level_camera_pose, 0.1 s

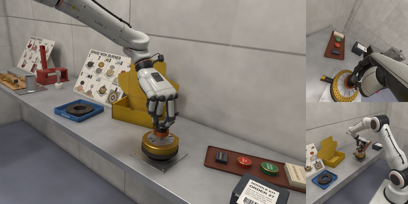R 53 345 707, 1 100 0, 65 -1 -76, 11, tips 11 52 174, 35 88 178, 9 81 175, -14 61 80, -31 59 72. Camera 1285, 3 36 93, 100 -7 0
R513586427501600500565499424011t500500500i500500500m500500500r500500500l500500500

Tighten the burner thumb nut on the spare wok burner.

R514586428501600501565500424000t511525492i497486496m499491496l501500501
